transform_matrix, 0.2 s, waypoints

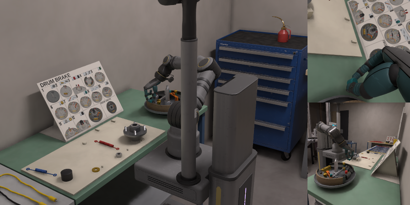R 428 -277 963, 0 1 -100, 74 67 1, 2, tips 13 29 105, 13 51 106, 6 37 55. Base. Camera -655 1144 1689, 55 -74 -38, -81 -59 -3
matrix: -0.674 0.738 0.005 0.428 0.738 0.674 0.013 -0.277 0.007 0.012 -1.000 0.963; gripper: 0.002; thumb: 0.013 0.029 0.105; index: 0.013 0.051 0.106; middle: 0.006 0.037 0.055
base: 0.000 0.000 0.000

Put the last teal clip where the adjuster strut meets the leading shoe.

matrix: -0.565 0.825 0.006 0.442 0.825 0.565 0.004 -0.331 0.000 0.007 -1.000 0.957; gripper: 0.000; thumb: 0.013 0.037 0.103; index: 0.014 0.044 0.103
